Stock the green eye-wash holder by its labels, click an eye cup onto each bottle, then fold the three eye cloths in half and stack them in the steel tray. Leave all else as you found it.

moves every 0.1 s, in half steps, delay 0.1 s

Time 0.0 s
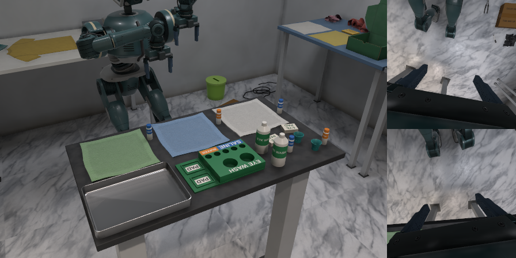C533 R462663624500600499584500554110e392620601 L495643679500600499584501555110e521580749

hold
R500494500 L500494500
R500482500e500482500 L500482500e500482500
R500464500e500464500 L500464500e500464500
R500452500e500454500 L500452500e500454500
R500448500e500452502 L500448500e498454502
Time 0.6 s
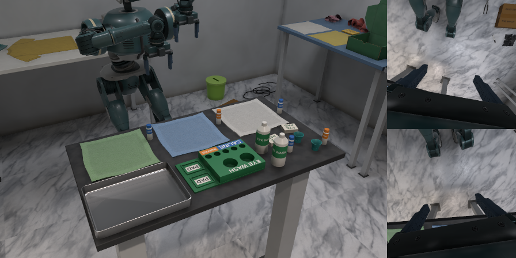C533 R462658624500600499584500554110e392616601 L495637679500600499584501555110e521576750

R500452500e500454500 L500452500e498456500
R500458500e500458500 L500458500e500458500
R500466500e500462498 L500466500e502460498
R500480500e500472498 L500480500e504468498
hold
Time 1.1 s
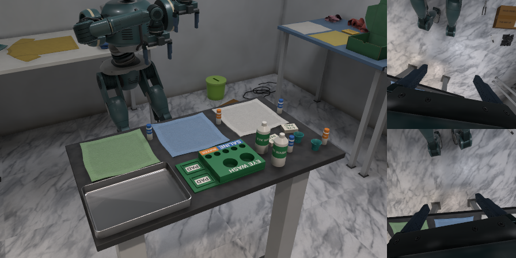C533 R462646624500600499584500554110e392604601 L495625679500600499584501555110e521564750

hold
hold
hold
hold
B503500499
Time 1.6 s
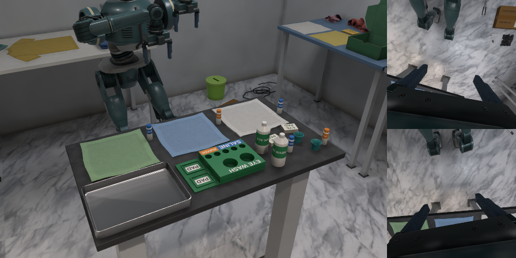C533 R462646624500600499584500554110e392603601 L495625679500600499584501555110e521562749

B510499497
B522497495
B534496492
B544495490
B551494487
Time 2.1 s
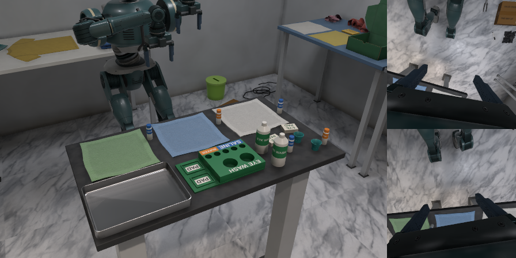C533 R465646613500600499585500553110e394603594 L499625668500600499585501553110e526562740

B558493486
B562493485
B565493484
B565492484
B563492484
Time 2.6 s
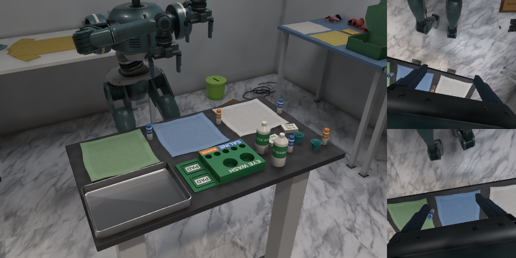C533 R474646581500600499588500548110e401603567 L510625633500600499588501548110e541562706

B559493485
B553494487
B545495489
B535496492
B524497494
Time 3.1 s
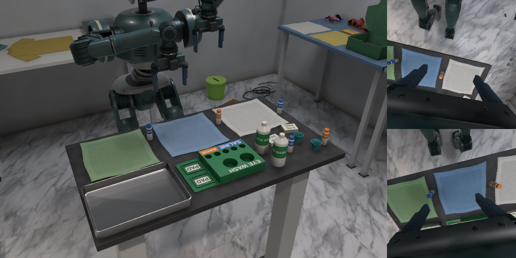C533 R480646552500600500590500543110e407603540 L519625602499600500590501544110e553562671

B512499497
hold
hold
hold
hold
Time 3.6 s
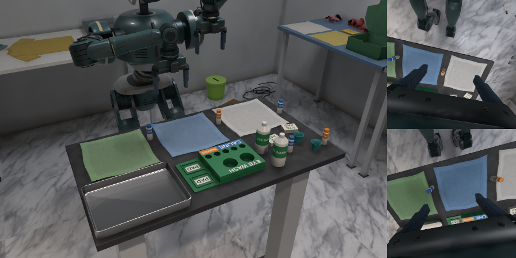C533 R481646548500600499590500543110e408603534 L520625598500600499590501543110e556562664

hold
hold
R484498500
R466498499
R448498501
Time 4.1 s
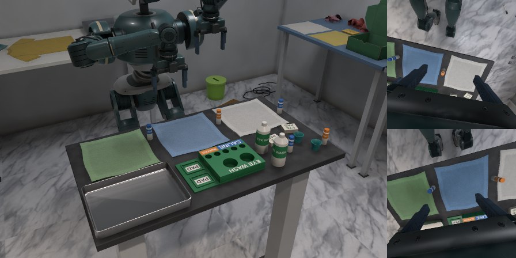C533 R477646547500600499590500543110e405603534 L520625597499600499590501543110e556562664

R434498500
R428496501
R428496501
R428496501
R426496499
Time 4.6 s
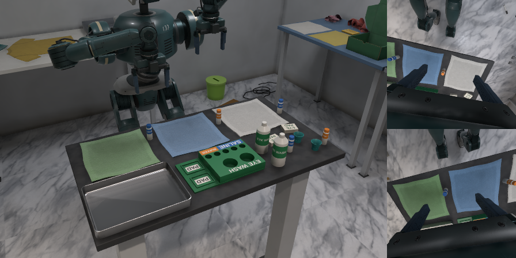C533 R461645548500600499590500543110e390604534 L520625597499600499590501543110e556562664

R426496499
R428496501e426504521
R428496501e428500527
R428496501
R428496501
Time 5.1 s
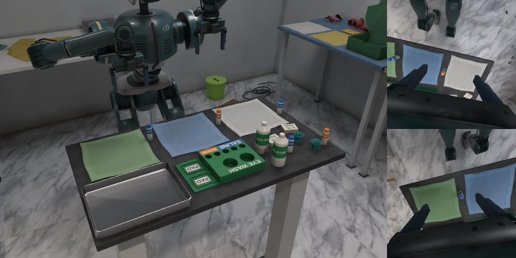C533 R441644548500600499590500543110e370606539 L520625598499600500590501543110e556562664

R426496501
R426496499
R428496499
R428496501
R430496501
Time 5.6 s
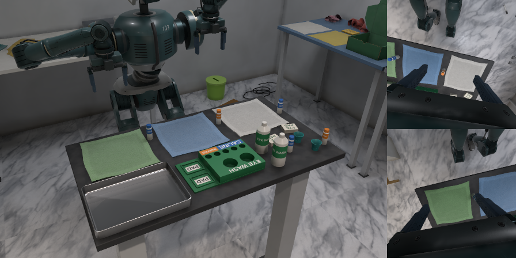C533 R421643548500600499590500543110e351610550 L520625597499600499590501543110e556562664

R442498500502500500500
R460498500
R480498500
R494500501
hold
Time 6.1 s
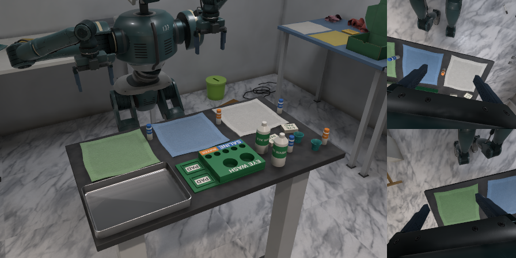C533 R410642548500600500590499543110e340613560 L520625597499600499590501543110e556562664

R500500500
hold
L502500500500498500500
L508498499498494500500
L516494500496490500500
L524492502494484503500
L534492503494478503500e507510531
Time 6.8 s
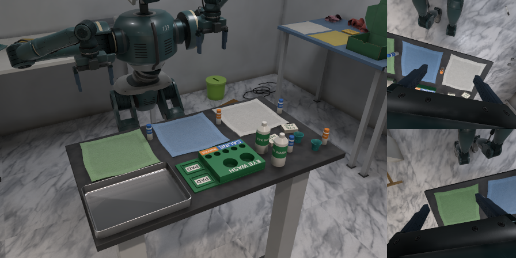C533 R409642548500600500590500543110e340613560 L522624598499600498588502548110e556563665

L542492502492472503500e506512538
L547490506490468505500e508518543
L553490509489464507500e513528547
L557492511489460509500e515534551
L559498512489458511500e515540551
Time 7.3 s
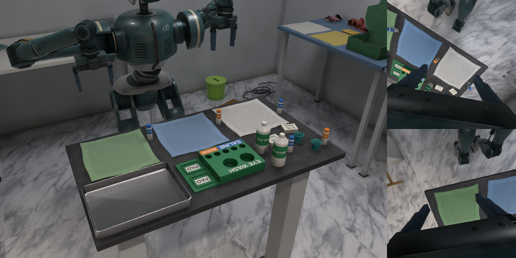C533 R410642548500600500590500543110e340613560 L535622599496599488569511571110e559568676

L562502516489456513500e517548553
L562508518490454517500e517554551
L560514516490454519500
L554522515492456523500
L547532512494456525500
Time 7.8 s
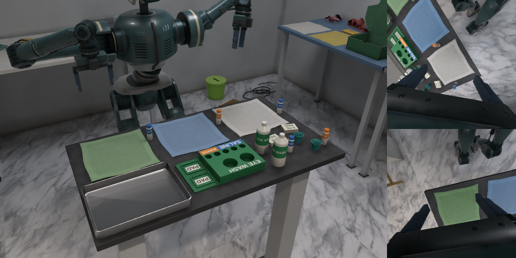C533 R410642548500600500590500543110e340613560 L552624603488596475531528591110e564583690

L541540504497458526500
L530546497499462528500
L517552488501466530500e524580496
L506554477503470530500e528586479
L495556468507476529500e529582467
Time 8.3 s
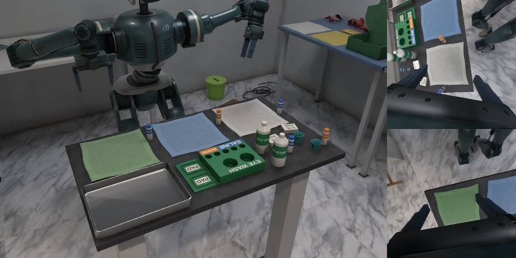C533 R409642548500600500590500543110e340613560 L560636603472590466488532594110e571604694

L482556462511482527500e526576455
L470554455512484523500e525568443
L461550447514488519500e522558436
L454544444515492515500e519542426
L448538445519494508500e516530418
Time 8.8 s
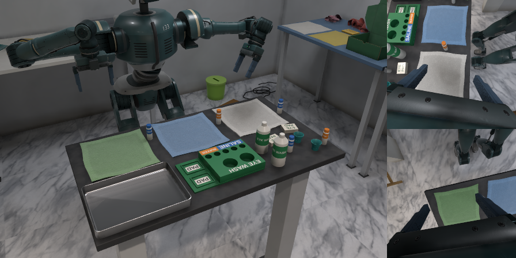C533 R410642548500600500590500543110e340613560 L553650591458585470467517593110e577624681

L445534447518496502500e512516416
L443532449518498498500e508504415
L447528453519500492500e504496413
L450524459519500488500e500486416
L454520462517498484500e497478422
